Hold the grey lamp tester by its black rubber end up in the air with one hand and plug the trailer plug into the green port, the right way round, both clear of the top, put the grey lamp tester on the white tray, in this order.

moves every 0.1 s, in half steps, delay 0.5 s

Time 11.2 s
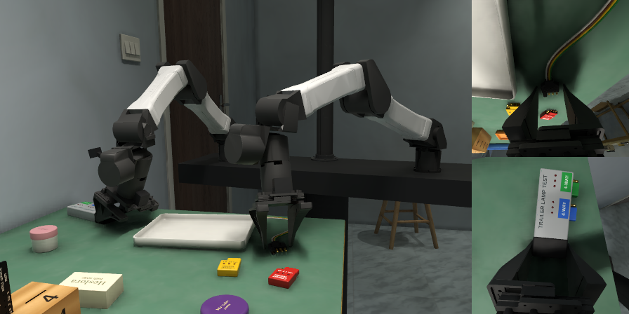C509 R419573478467591527555495583059 L515572426500594467599503510035

R507438513501502502500 L502446513
R513416508496504501500 L504434517497508500500
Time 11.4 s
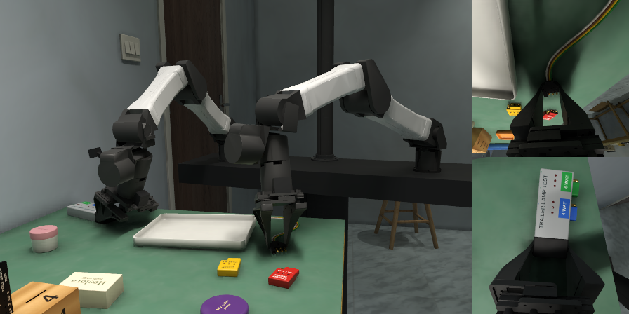C509 R419573478467591527555495583059 L515572426500594467599504510031

R518408497488508501500 L501436522493516497500
R529414489484512502500 L500448527490524493500
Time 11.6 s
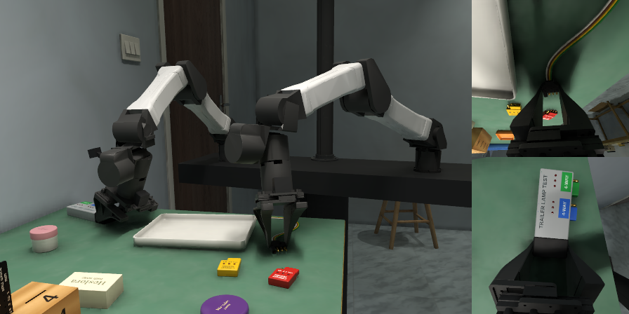C509 R419572478467591527555495583059 L516572426500594467599503510031

R540428481481514501500 L498460531487532489500
R546438475477516499500 L498470531485534486500
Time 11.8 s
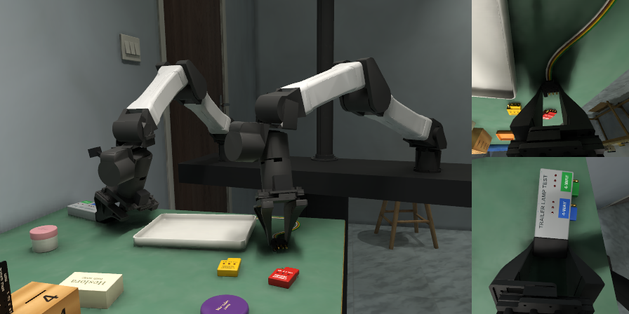C509 R420571479468591528555494583059 L516570427501595468600502509030

R547442473476518497500 L497474530483534487500
R550442474478520496500 L497474527483536487500
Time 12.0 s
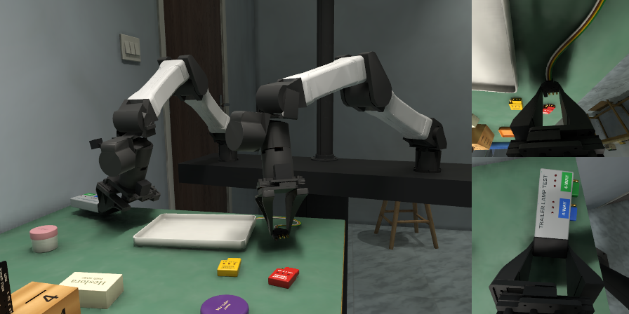C509 R421565480470591527556494582059 L517565428501594467600501506030

R552442473478520496500 L497472527483536487500
R553444472478520496500 L497472527482536486500
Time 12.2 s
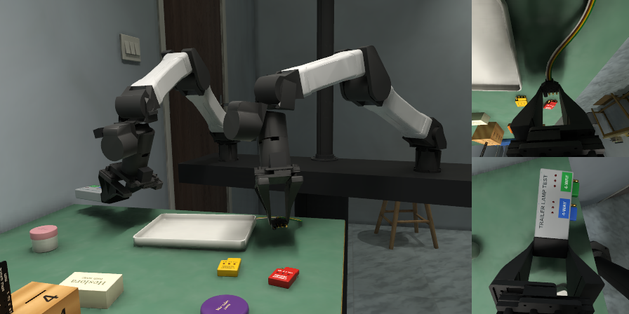C509 R425559479472593524560497580059 L517561431501593464600498498030

R553448472478518496500 L497474530483534487500
R553452472479518495500 L498474531485536486500
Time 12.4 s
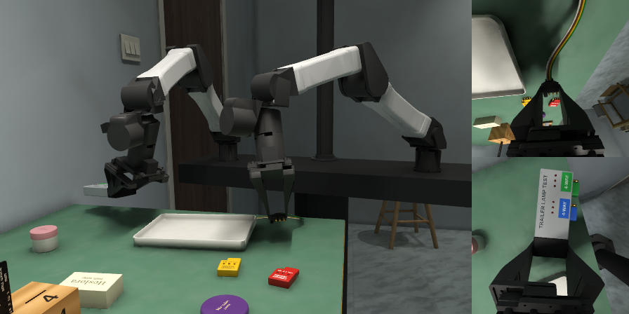C509 R430556477476595520565501576059 L517560435502592460599492486030

R555454473479520495500 L499474530484536484500
R553452474478520494500 L498474528484536484500
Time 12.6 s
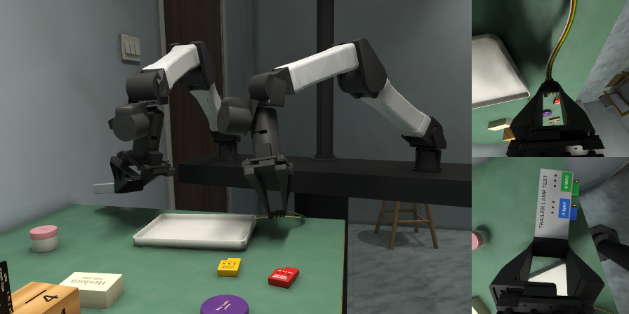C509 R435553475480597515570503571059 L517559437501590456596486475030

R555452473478520494500 L497474527484534484500
R553450472478520494500 L495474528484534484500
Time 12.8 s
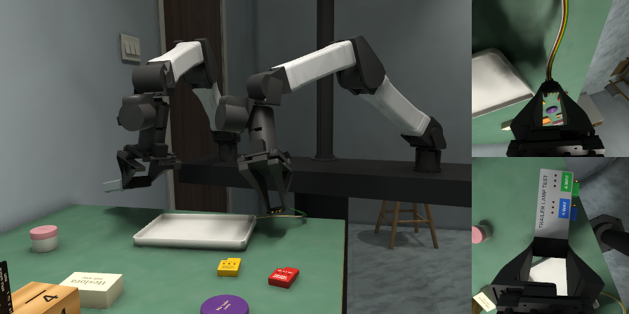C509 R441550472483598510575506566059 L517558440500587451591480464030

R553452472478520494500 L497476530484534484500
R553454472479520491500 L497476530485534486500
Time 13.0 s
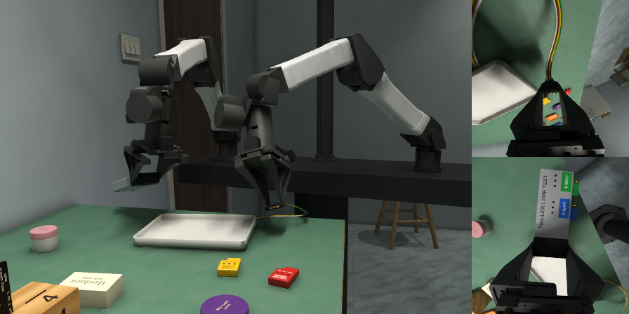C509 R446548470486599506579507561059 L517557444499585448585473455030

R554456466479520491500 L497474530485534486500
R555456463479520491500 L495472531484536484500
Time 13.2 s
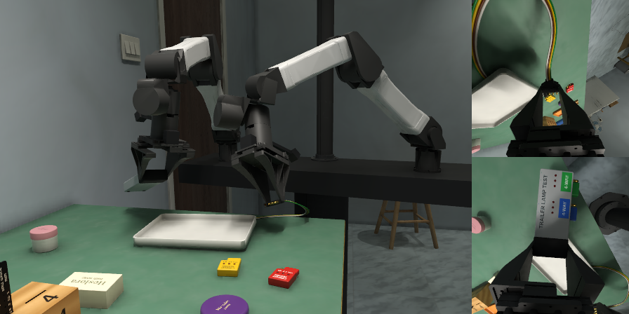C509 R451546468490599501584508554059 L517555446498583444577466446030

R553456464477520492500 L495470531484536484500
R553456467476520490500 L495472531484534484500
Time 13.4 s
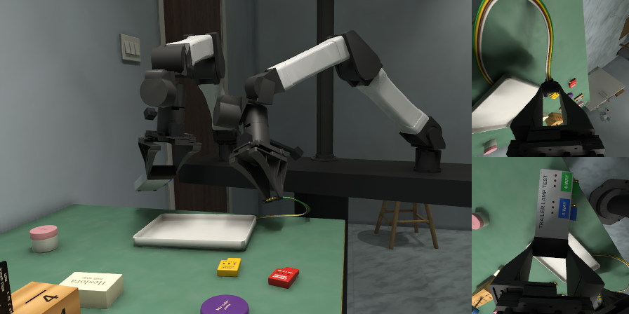C509 R457544465493600496587508548059 L517554449496580441568459440030

R554456466477520489500 L497472530484534484500
R558458468479520488500 L495474531482534486500
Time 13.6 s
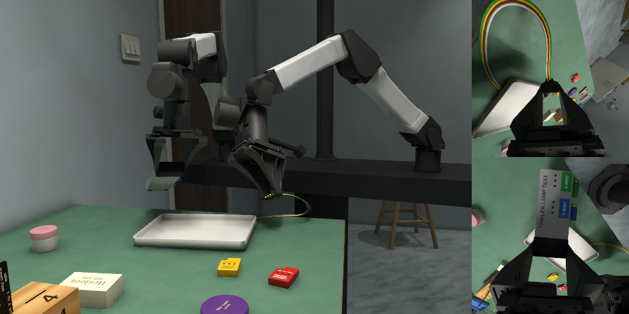C509 R462542463496600491591507541059 L516553452493578438559453434030

R560456470481520487500 L495476531482534486500
R558450468478518486500 L493476532482534486500
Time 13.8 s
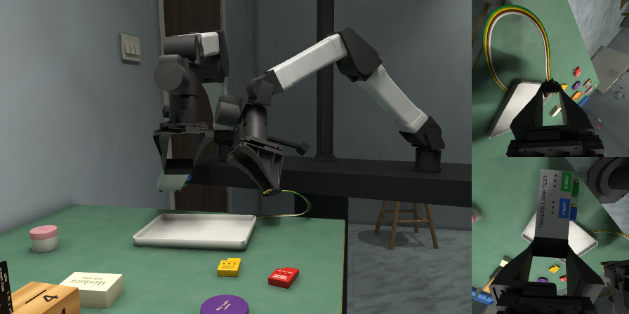C509 R467540460499599487594505534059 L516552456490576435547446430030

R556446465478518486500 L495478531482532486500
R548448468479516488500 L496478525483526487500
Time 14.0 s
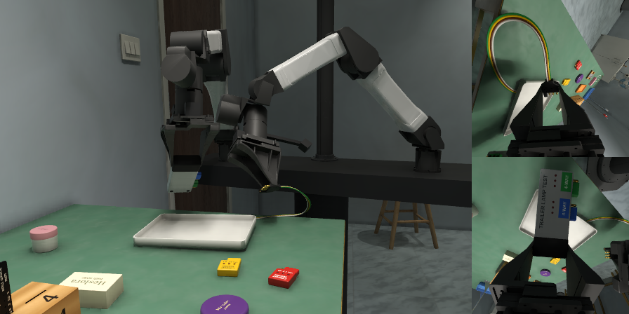C509 R472538456502598480596504527059 L516550459487573433536441428030

R536452474483510490500 L497480517487520492500
R522460482485506493500 L497482510492512496500
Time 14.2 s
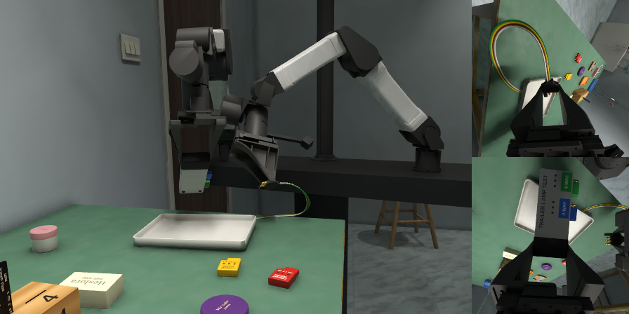C509 R478536454504597476598501520059 L515549462483571431524435428030

hold
hold
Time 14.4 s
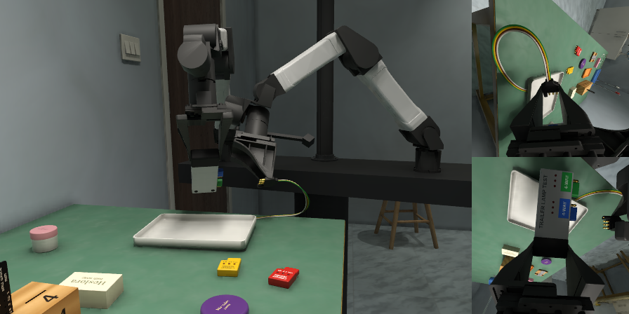C509 R483534451507595471599497514059 L515548465479568430512431429030

R507476495
hold
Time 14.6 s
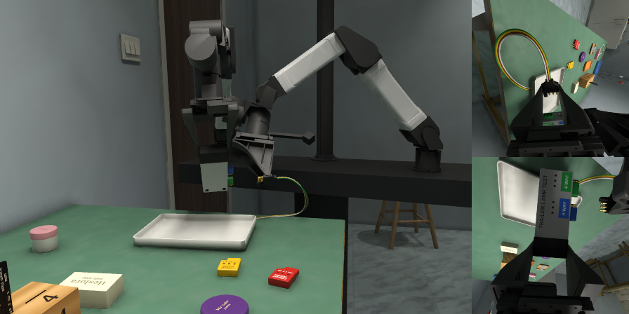C509 R487532449509594467599494509059 L514548467477566429502427431030

L493488500498502504500
L479496505497504507500
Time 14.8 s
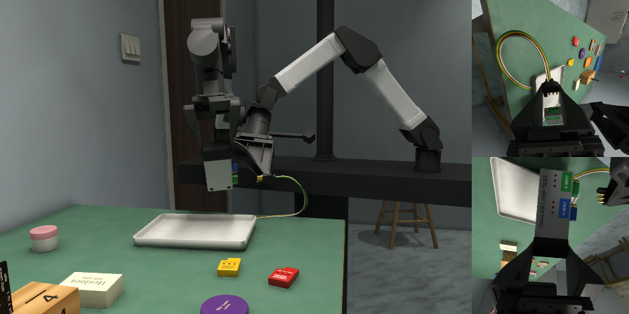C509 R488530448510593465599492507059 L514547468476566429499426432030

L469500508497506507500
L469502508497506507500
L472504505497506507500
L475506503
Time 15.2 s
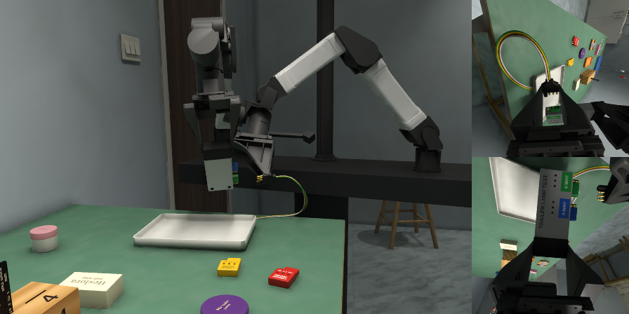C509 R489530448510593464599492507059 L514547468475566429499426432030

L480510502500504503500
L482510503
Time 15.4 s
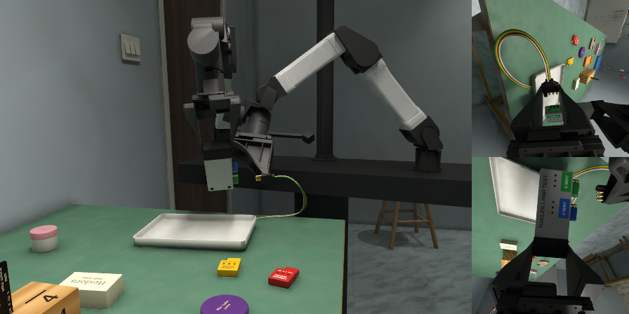C509 R489530448510593464599492507059 L513547469474565429499426433030

L487508502
L490508503
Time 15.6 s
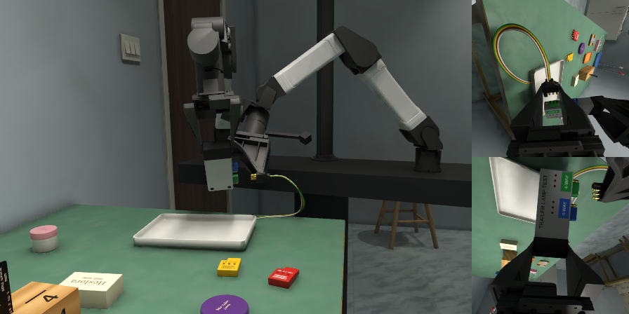C509 R489530448510593464599492507059 L510547469471564429500426433030

hold
hold
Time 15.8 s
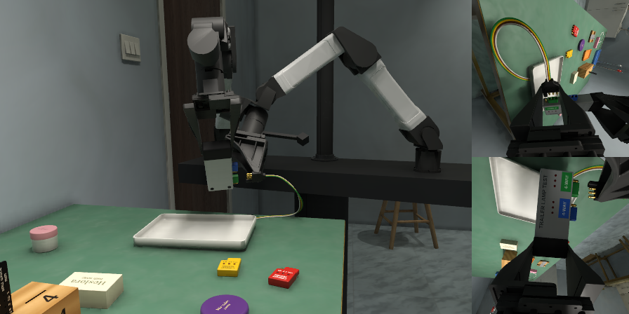C509 R489530448510593464599492507059 L508546469468563429501426433031

hold
R514476495494498499500 L497504502
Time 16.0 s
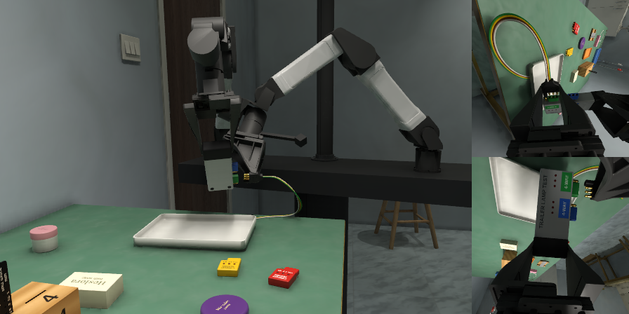C509 R489530448510593464599492507059 L506547469467563429502426433031

R522476497 L497506502502500499500
R524476495493498497500
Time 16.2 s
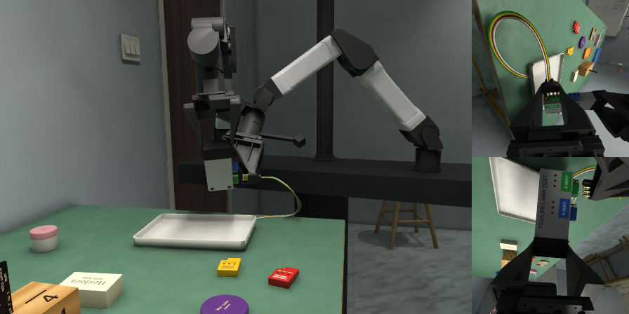C509 R489530448510593464599492507059 L506547469467563429502426433032

R518478494
R514480495
R518482497 L495504503500500500500
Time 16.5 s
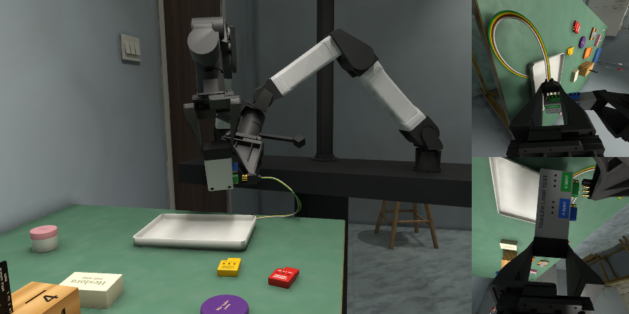C509 R489530448510593464599492507059 L506547469467563429502426433032

R532482500496498491500 L485502506502502506500
R542480504497500485500 L474498509503502510500
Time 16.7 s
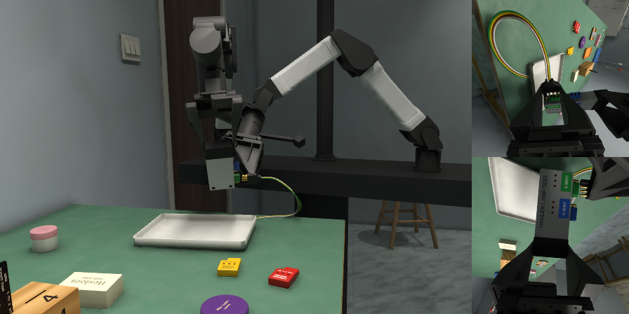C509 R490530448510593465599492508059 L506547469467563429502426433032

R542478504497500482500 L473498510504502512500
L473498510
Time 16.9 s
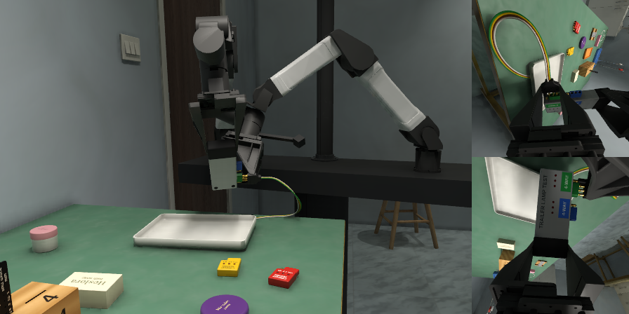C509 R491530448511593465599492509059 L506547469468563429502426433032

hold
hold
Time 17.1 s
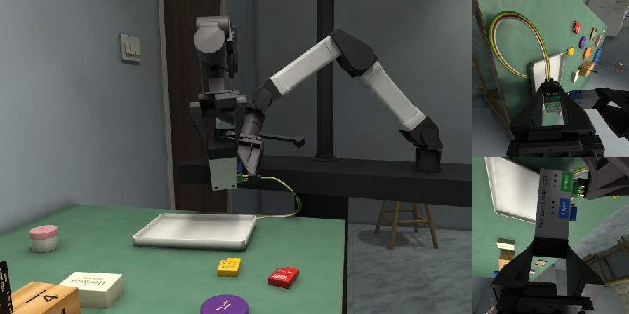C509 R491530448510593464599493509059 L506547470468563429502426433032

R569478507500500473500 L455490513503504522500
R594476511503502463500 L438482517506506533500
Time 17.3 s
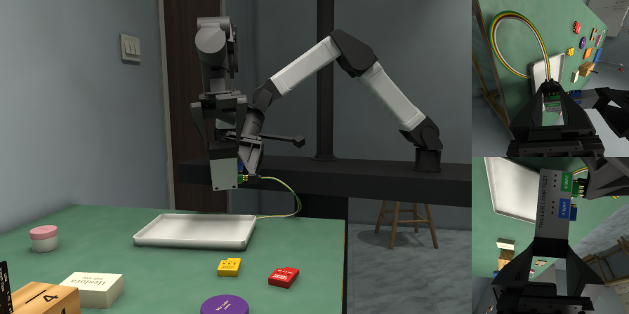C509 R492530448510593464599492509059 L506547470468563430502426433032

R615472516506502454500 L421472520509508540500
R638468522509504444500 L404462527510510549500
R660464528512504435500 L387452531512510558500
R679460534516506427500 L372444535513512567500
R680460536519510423500 L367436531514506574500
R679458534517514421500 L365432528515504580500
R683454529514506424500 L365438535515510573500
R686452527511498426500 L365446545515522563500
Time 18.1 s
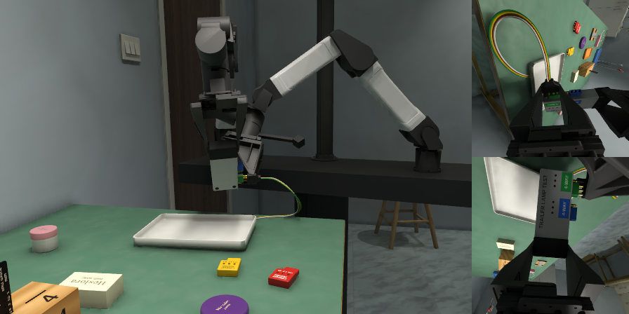C509 R493530448511593465599491509059 L505547470467563430503426433032

R689454530512492430500 L370452549514528554500
R689458537514490431500 L374454548513528550500
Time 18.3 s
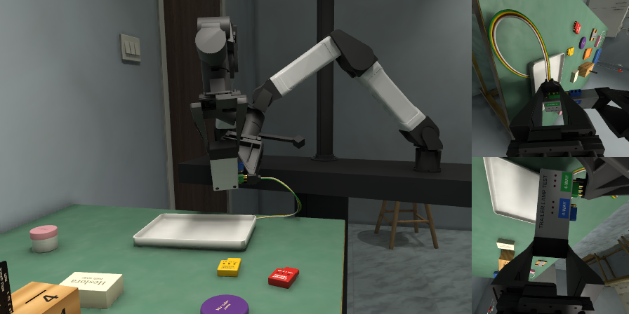C509 R493530448512593465599490508059 L505547470467562429504426433032

R686462544520498429500 L374448541512520558500
R680464549525508425500 L374438534512510568500
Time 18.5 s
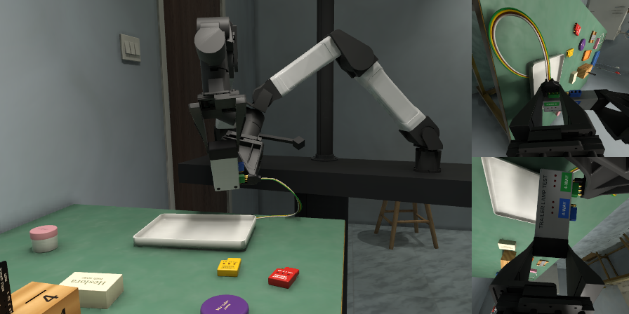C509 R493530448512593464599490506059 L505547469467562429507426433032

R677462545523512422500 L369434530514504578500
R680458539522514420500 L364432531515502583500
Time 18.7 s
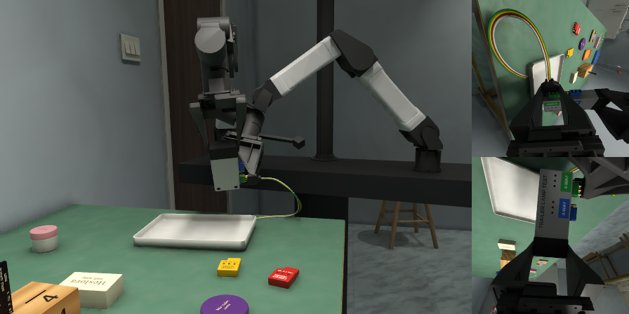C509 R493530448512593464599490507059 L505547469467563429504426433032

R684456533516506422500 L363438539516510574500
R687454528513498425500 L364448548518522563500
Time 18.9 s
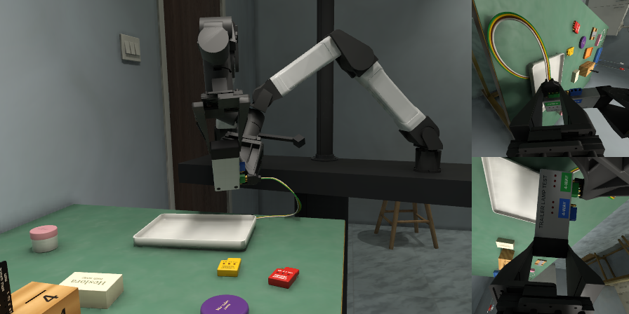C509 R494530448511593464599491509059 L505547469467563430500426433032

R691456533512494427500 L368452550517528554500
R693460539516492430500 L373456549513530550500
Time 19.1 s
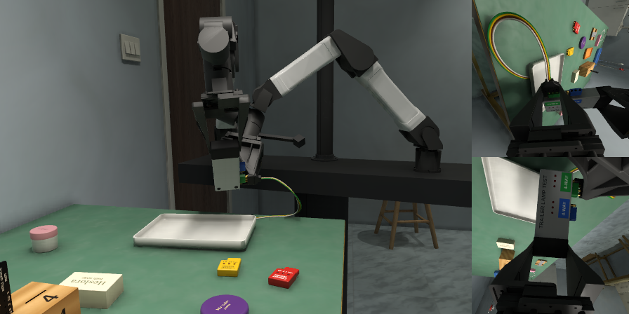C509 R494530448511593464599491507059 L505547469467563429502426433032

R690462546521498426500 L374448544512520558500
R685462549524506424500 L371440536512510568500
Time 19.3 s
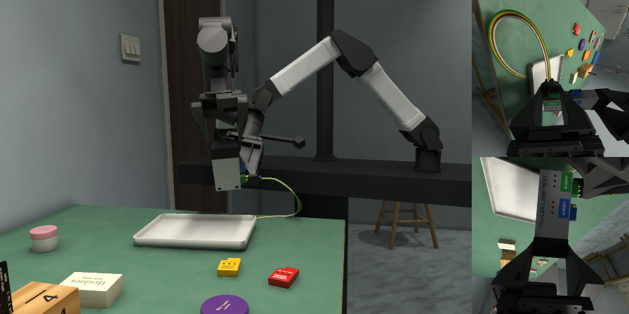C509 R494530448511593464599490505059 L505547469468562429506426433032

R682460545525510421500 L368434533514504578500
R682456537521512419500 L362430534516502584500
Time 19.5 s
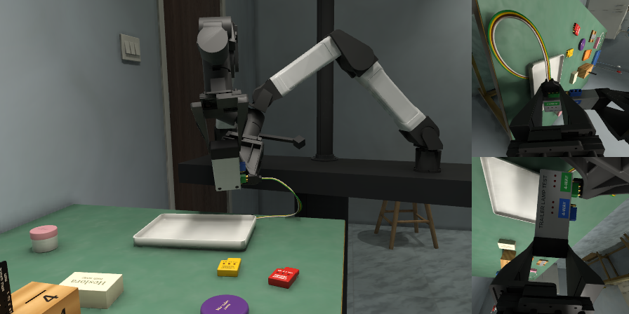C509 R494530448511593464599491506059 L505547469467563429503426433032

R683456532516504420500 L360438541519512575500
R687456528511498423500 L363448549518522563500
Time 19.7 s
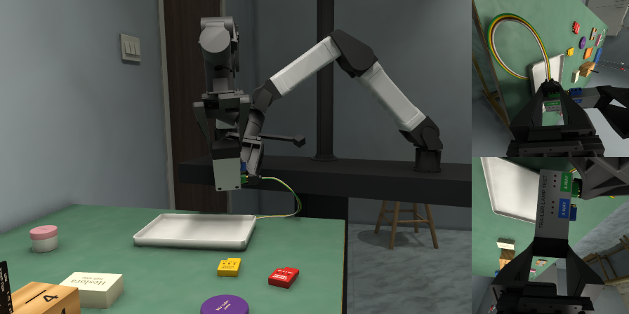C509 R494530448511593464599492507059 L505547469467563430499426433032

R688458533514492426500 L365452552517528554500
R689462537516490427500 L370454551514530551500
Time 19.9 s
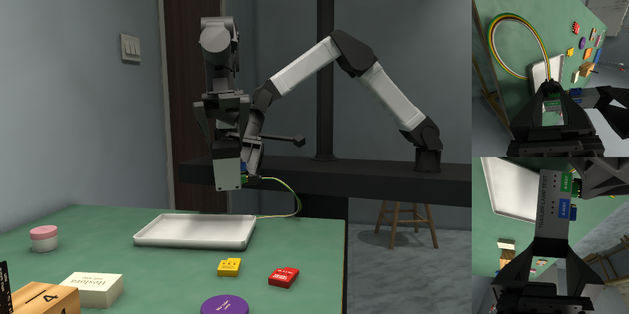C509 R494530448510593464599491506059 L505547469468563429502425433032

R686464544520498424500 L374450544512520558500
R684466548524506424500 L374442534512510568500
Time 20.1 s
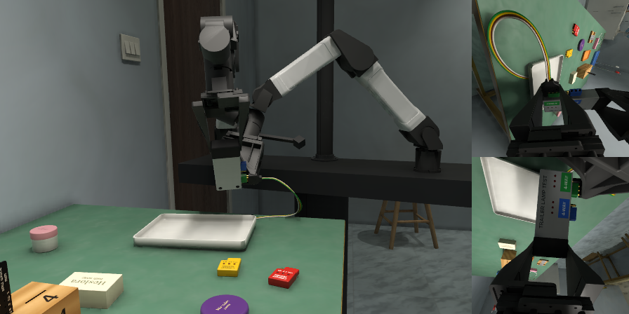C509 R494529448510593464599491505059 L505547469468562428506426433032

R683462543522510420500 L369436530514504578500
R683458536521512419500 L364434531515502583500
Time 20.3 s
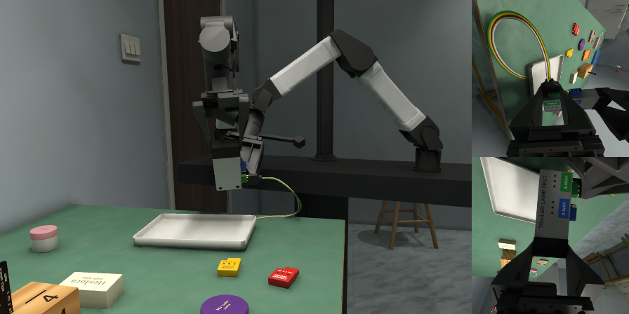C509 R494530448510593464599491506059 L505547469468562429503426433032

R686456529515504421500 L363440539516512574500
R689456527511498423500 L365448545518520563500
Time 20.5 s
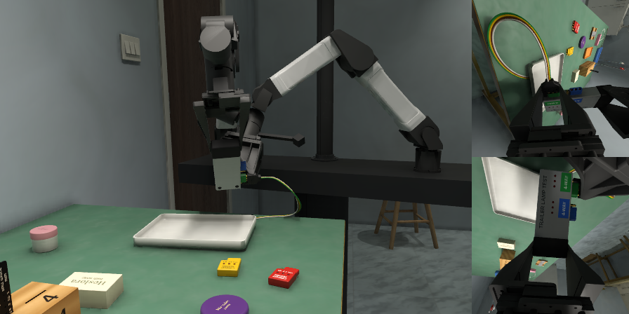C509 R494530448510593465599492507059 L505547469467563430500426433032

R690458532511492426500 L370454549515526556500
R689462537514490426500 L374458548513528550500
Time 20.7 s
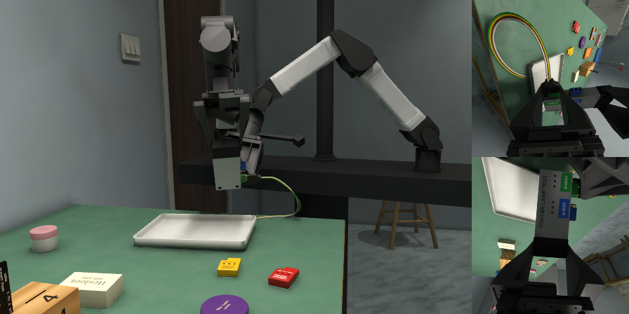C509 R494530448510593465599492506059 L505547469467563429502426433032

R686464544518496426500 L375450542512520558500
R681464547523504422500 L376442532510510569500
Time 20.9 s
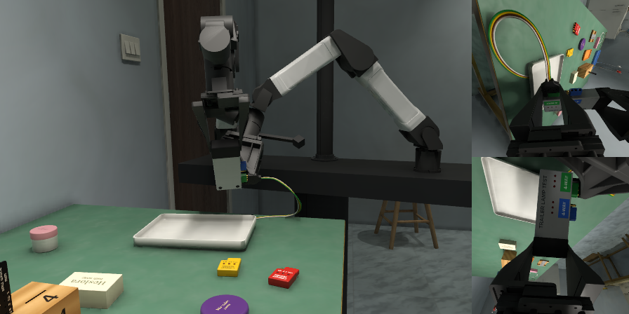C509 R494529448510593464599491504059 L505547469467562429505426433032

R680462541522510420500 L372436530511502578500
R679458537521512419500 L367434531515502583500
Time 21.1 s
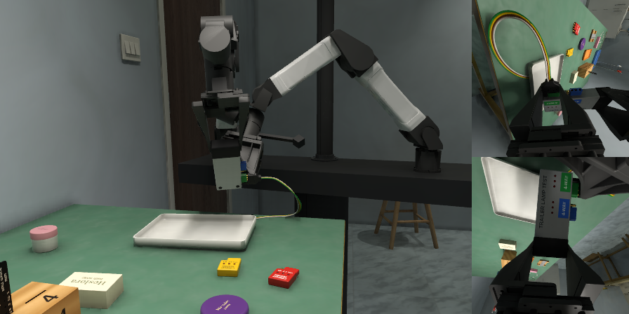C509 R494529448510593464599491505059 L505547469467563429503426433032

R681454530515504421500 L366440539518512573500
R683452526511498423500 L366448547518520566500
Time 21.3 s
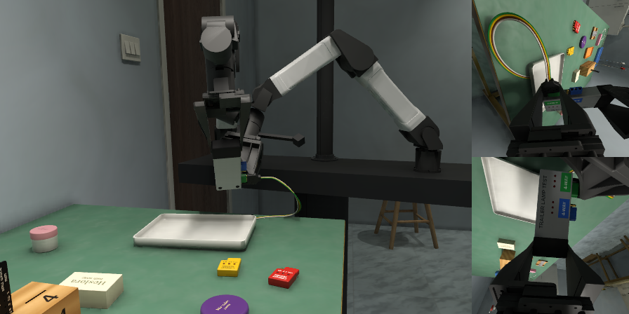C509 R495530448510593465599492507059 L505547469467564430499426433032

R684456531511492426500 L372454547516524557500
R686460537514490426500 L376456547514528551500
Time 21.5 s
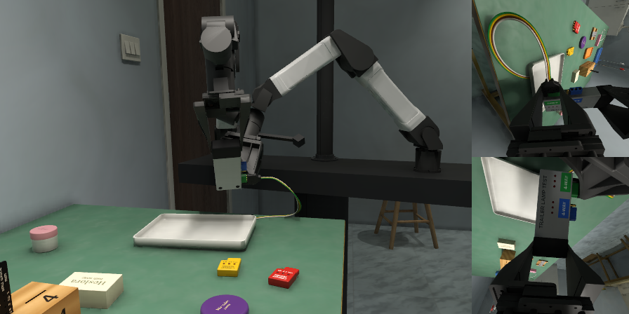C509 R495530448510593465599491506059 L505547469467563429502426433032

R685462542518496426500 L376450540512520558500
R683464546523504422500 L376440532510510566500
R681460543522508420500 L372436530513504577500
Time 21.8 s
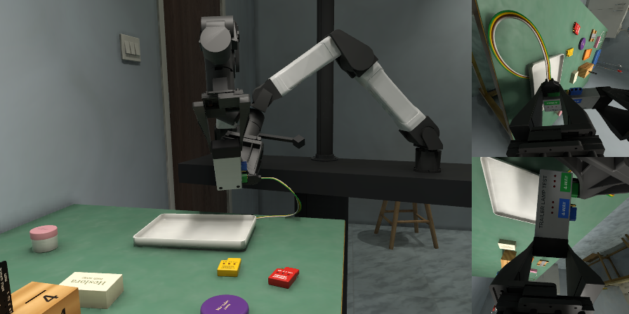C509 R495530448510593464599491505059 L505547469467563429504426433032

R680458536519510420500 L366432529517504582500
R683456529515506421500 L365440538517510576500
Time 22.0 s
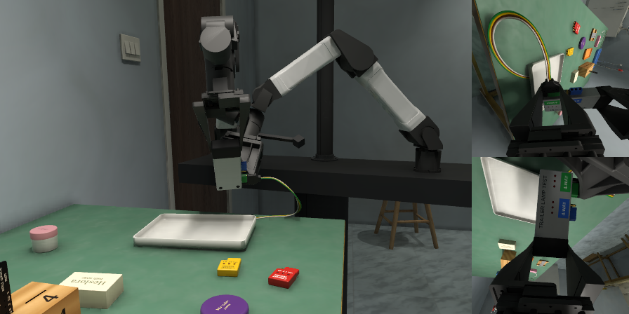C509 R495530448510593464599491506059 L505547469467563430502426433032

R685454525511498423500 L365450545519518568500
R687456528513494425500 L372454547516524557500
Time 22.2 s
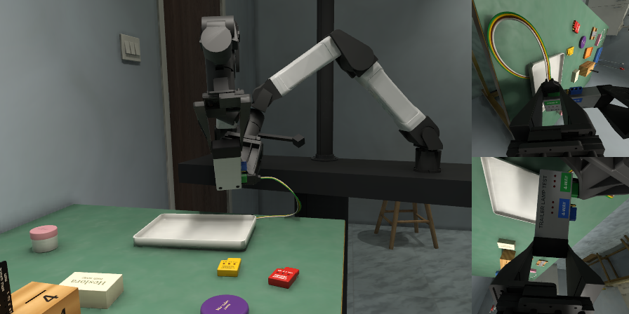C509 R495530448510593465599492506059 L505547469467563430500426433032

R688460535514492426500 L376458547514526551500
R685462542518496426500 L376450540512520558500
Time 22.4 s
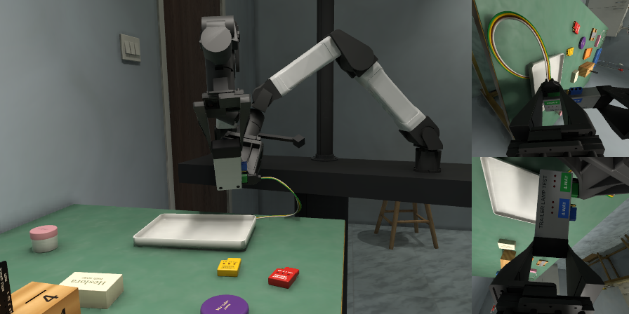C509 R495530448510593465599491505059 L505547469467562429503426433032

R679466544521502426500 L378444533511512563500
R658468535515500435500 L392454531511510556500
